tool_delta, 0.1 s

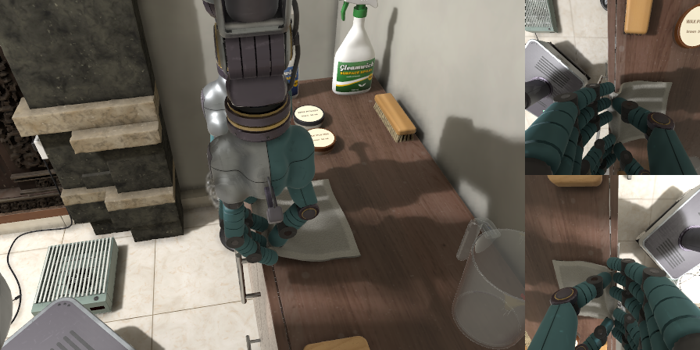R -13 564 468, 2 100 1, -99 2 -16, 2, tips 0 -17 232, 37 1 233, 0 13 236, -37 4 233. L -37 563 612, 1 100 1, 99 -2 16, 2, tips 0 15 230, 37 -8 233, 0 -16 235, -37 -12 233. Camera 631, -2 67 74, 100 4 0

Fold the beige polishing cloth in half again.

R500511503498500500498t500507497i500500500m500491497r500500500 L500487504502500500498t500495498i500499500m500506498r500500500
